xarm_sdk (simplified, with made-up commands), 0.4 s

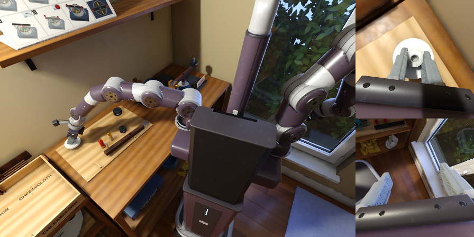R 296 -278 252, 57 38 -73, 80 -46 38, 94. L -153 815 61, -29 46 -84, 85 53 0, 29. Base. Camera -496 14 848, 65 27 -71, 37 -93 -2
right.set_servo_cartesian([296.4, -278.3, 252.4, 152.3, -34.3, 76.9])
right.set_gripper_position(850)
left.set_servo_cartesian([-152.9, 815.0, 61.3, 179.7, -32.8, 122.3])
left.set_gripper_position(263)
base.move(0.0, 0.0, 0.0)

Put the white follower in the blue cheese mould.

right.set_servo_cartesian([296.5, -279.1, 252.0, 152.5, -34.4, 76.8])
left.set_servo_cartesian([-91.4, 771.4, 101.7, 179.9, -32.1, 117.4])
left.set_gripper_position(7)
base.move(0.1, 0.2, 0.0)
